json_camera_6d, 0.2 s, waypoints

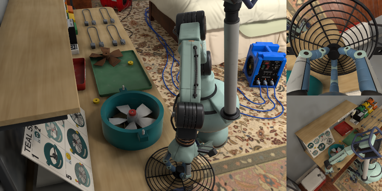R 125 252 891, -1 78 62, -68 45 -58, 25, tips 0 -22 145, 17 10 145, -17 10 144. Base. Camera 772, 1 -78 -62
{"arm": {"position": [0.125, 0.252, 0.891], "rotation": [0.736, 0.429, -0.523, -0.677, 0.450, -0.583], "gripper": 0.025, "thumb": [0.000, -0.022, 0.145], "index": [0.017, 0.010, 0.145], "middle": [-0.017, 0.010, 0.144]}, "base": [0.000, 0.000, 0.000]}

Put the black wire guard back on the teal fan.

{"arm": {"position": [0.124, 0.252, 0.891], "rotation": [0.736, 0.429, -0.524, -0.677, 0.449, -0.583], "gripper": 0.010, "thumb": [0.000, -0.001, 0.134], "index": [-0.011, -0.006, 0.125], "middle": [0.010, -0.006, 0.125]}, "base": [0.000, 0.000, 0.000]}
